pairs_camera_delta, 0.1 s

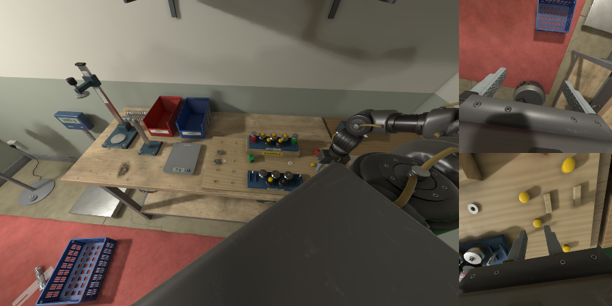R 452 79 743, 0 63 78, 100 7 -6, 34. L -862 408 303, -1 62 78, 9 -78 62, 110. Base. Head -32 52. Camera 701, -1 -63 -78

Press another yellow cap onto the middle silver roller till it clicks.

R: position x=+3 y=+4 z=+6 rotation rx=+0.3 ry=+0.2 rz=-0.1 | L: position x=-1 y=+0 z=+0
